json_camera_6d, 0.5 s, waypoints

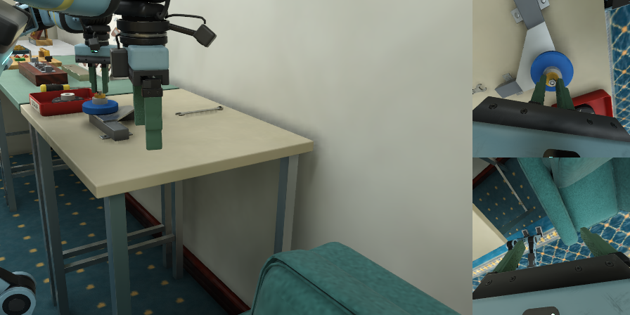R -130 -43 662, -3 94 35, 32 34 -88, 110. L -387 -196 1291, -4 94 35, -100 -5 1, 20. Base. Camera 380, 3 -94 -35
{"right": {"position": [-0.130, -0.043, 0.662], "rotation": [0.946, -0.083, 0.314, 0.323, 0.339, -0.884], "gripper": 0.110}, "left": {"position": [-0.387, -0.196, 1.291], "rotation": [-0.029, 0.346, -0.938, -0.999, -0.049, 0.013], "gripper": 0.020}, "base": [0.000, 0.000, 0.000]}

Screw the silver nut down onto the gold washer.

{"right": {"position": [-0.130, -0.043, 0.662], "rotation": [0.946, -0.083, 0.314, 0.323, 0.339, -0.884], "gripper": 0.110}, "left": {"position": [-0.387, -0.196, 1.292], "rotation": [-0.029, 0.346, -0.938, -0.999, -0.049, 0.013], "gripper": 0.000}, "base": [0.000, 0.000, 0.000]}
